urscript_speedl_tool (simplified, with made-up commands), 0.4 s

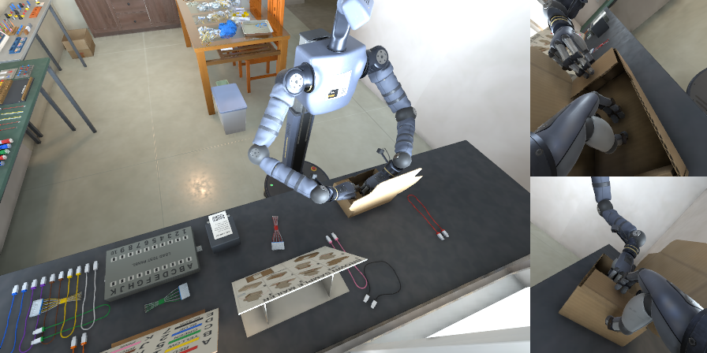R 396 930 602, 42 89 17, 82 -45 34, 53, tips 15 14 124, 23 82 126, 6 82 125, -10 40 66, -21 39 59. L 529 994 666, 0 100 -1, 88 0 47, 24, tips 14 -29 124, 24 -68 125, 6 -67 125, -10 -40 66, -21 -39 59. Base. Camera 1012, 2 80 60, 100 -2 0

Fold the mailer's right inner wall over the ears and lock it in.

right: speedl(in_tool([0.003, -0.014, 0.036, 0.70, 0.01, 0.00]), a=5)
right: rq_move(183)
right: set_thumb([0.001, 0.021, -0.004])
right: set_index([-0.001, -0.014, -0.002])
right: set_middle([0.000, -0.016, -0.003])
right: set_ring([0.000, 0.000, -0.006])
right: set_little([0.001, 0.000, -0.006])
left: speedl(in_tool([0.000, 0.000, 0.000, 0.00, 0.00, 0.00]), a=5)
left: rq_move(231)
left: set_thumb([0.002, 0.001, -0.001])
left: set_index([0.000, 0.000, 0.000])
left: set_middle([0.000, 0.000, 0.000])
left: set_ring([0.000, 0.000, 0.000])
left: set_little([0.000, 0.000, 0.000])
set_base([0.000, 0.000, 0.000])
